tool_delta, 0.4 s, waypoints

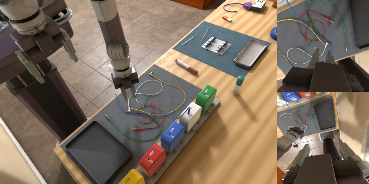R -263 341 389, 0 100 0, -72 0 -69, 94. L -113 636 505, 3 99 -13, -96 -1 -27, 26. Camera 720, -9 77 63, 99 12 0

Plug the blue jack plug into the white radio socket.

R500500500500500500500 L489513539500485499500
